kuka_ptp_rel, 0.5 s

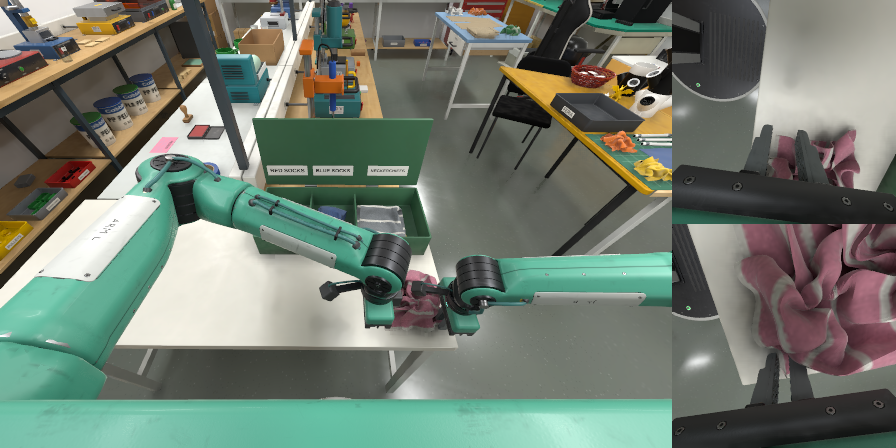R joints 79 61 -114 134 -121 70 -10, 364 -258 13, 2 0 -100, 100 -1 2, 12. L joints 82 6 -101 116 76 -84 22, 352 -77 86, 1 1 -100, 100 -1 1, 26. Torso joints 696. Base. Head 0 49. Camera 132 -2 635, 66 0 -75, 0 -100 0

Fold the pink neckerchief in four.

R: PTP_REL {A1 0.30, A2 -0.16, A3 0.34, A4 -0.76, A5 1.32, A6 -0.10, A7 -0.96}
R: GRIP(4.8)
